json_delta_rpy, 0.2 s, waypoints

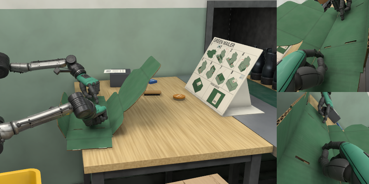R 471 -134 742, 27 22 -94, 38 87 31, 0, tips 33 78 95, 29 110 121, 6 40 64, -10 38 59, -22 38 55. L 526 179 747, 12 -25 -96, -43 86 -27, 0, tips 33 -78 94, 29 -110 121, 5 -40 64, -10 -37 59, -22 -37 54. Base. Camera 231 -1189 1211, 34 89 -29, 93 -36 0

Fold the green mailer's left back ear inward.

{"right": {"position": {"x": -2.3, "y": -0.1, "z": -5.8}, "rotation": {"roll": -1.2, "pitch": 0.6, "yaw": 0.3}, "thumb": {"thumb_x": 0.0, "thumb_y": 0.2, "thumb_z": -0.2}, "index": {"index_x": 1.5, "index_y": -8.1, "index_z": 2.2}, "middle": {"middle_x": 0.0, "middle_y": 0.0, "middle_z": 0.4}, "ring": {"ring_x": 0.1, "ring_y": -0.8, "ring_z": 0.5}, "little": {"little_x": 0.7, "little_y": -0.7, "little_z": 0.6}}, "left": {"position": {"x": 0.0, "y": 0.0, "z": -12.0}, "rotation": {"roll": 0.1, "pitch": 0.0, "yaw": 0.1}, "thumb": {"thumb_x": 0.0, "thumb_y": 0.1, "thumb_z": 0.0}, "index": {"index_x": 0.0, "index_y": -0.2, "index_z": -0.1}, "middle": {"middle_x": 0.0, "middle_y": 0.4, "middle_z": 0.8}, "ring": {"ring_x": 0.0, "ring_y": 0.0, "ring_z": -0.1}, "little": {"little_x": 0.2, "little_y": 0.0, "little_z": -0.1}}, "base": {"forward": 0.0, "left": -0.1, "turn_left": 0.0}}
